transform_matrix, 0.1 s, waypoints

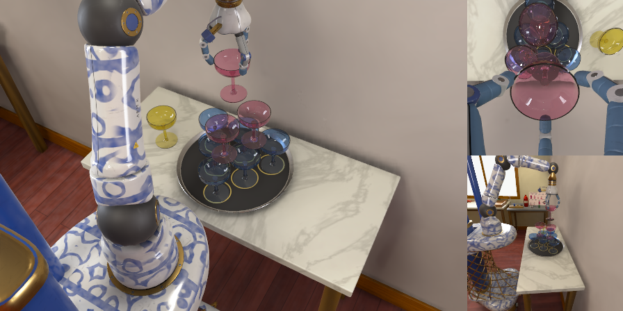R 520 45 365, 0 -1 -100, 52 86 -1, 81, tips 0 -50 146, 43 25 147, -40 24 146. Base. Camera -230 -405 1011, 56 34 -75, 49 -87 -3
matrix: -0.856 0.517 0.000 0.520 0.517 0.856 -0.009 0.045 -0.005 -0.007 -1.000 0.365; gripper: 0.081; thumb: 0.000 -0.050 0.146; index: 0.043 0.025 0.147; middle: -0.040 0.024 0.146
base: 0.000 0.000 0.000

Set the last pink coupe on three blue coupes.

matrix: -0.868 0.496 0.001 0.518 0.496 0.868 -0.008 0.074 -0.005 -0.006 -1.000 0.322; gripper: 0.067; thumb: 0.000 -0.038 0.146; index: 0.027 0.015 0.144; middle: -0.027 0.016 0.145
